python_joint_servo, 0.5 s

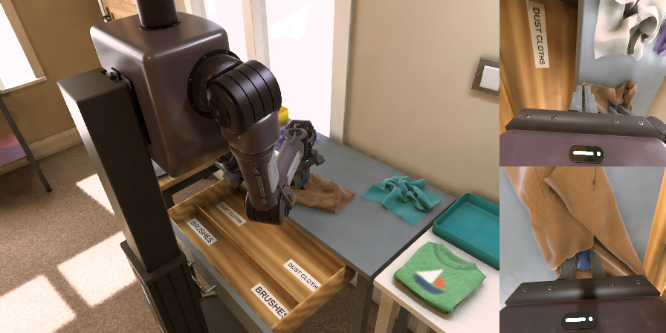R joints 7 -4 -33 81 -1 -89 -55, 428 10 819, 1 0 -100, -100 0 -1, 26. L joints 24 48 -97 120 22 -70 -16, 293 106 836, 44 0 -90, 90 0 44, 3. Torso joints 847. Base. Camera -241 -683 1613, 45 67 -59, 78 -61 -10
right.servo_j([0.128, -0.075, -0.584, 1.411, -0.018, -1.549, -0.965])
right.gripper.move(0.026)
left.servo_j([0.420, 0.841, -1.692, 2.088, 0.386, -1.229, -0.285])
left.gripper.move(0.003)
torso.move(0.847)
base.move(0.000, 0.000, 0.000)

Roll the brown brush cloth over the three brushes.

right.servo_j([0.129, -0.075, -0.585, 1.410, -0.018, -1.549, -0.965])
right.gripper.move(0.023)
left.servo_j([0.199, 0.814, -1.340, 2.040, 0.068, -1.204, -0.224])
left.gripper.move(0.004)
